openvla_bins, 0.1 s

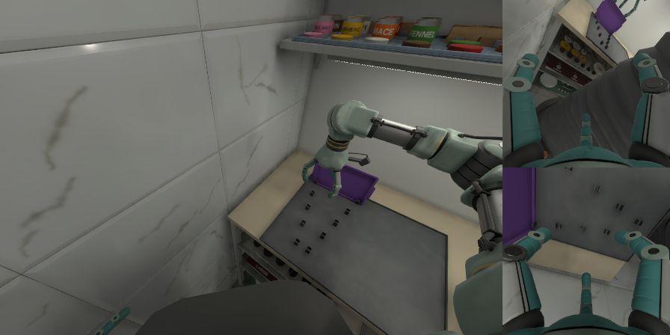R 245 49 630, 1 74 67, -76 44 -48, 101, tips 0 -64 147, 48 28 147, -48 28 147. L -241 369 380, 69 -19 70, 44 -66 -61, 142, tips 0 82 147, 71 -41 147, -71 -41 147. Base. Camera 641, 0 -74 -67

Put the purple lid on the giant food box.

132 124 130 129 149 147 146 128 130 128 125 126 128 131 126 128 128 128 128 128 128 128 255 128 128 128 128 128 128 128 128 128 128 128 128
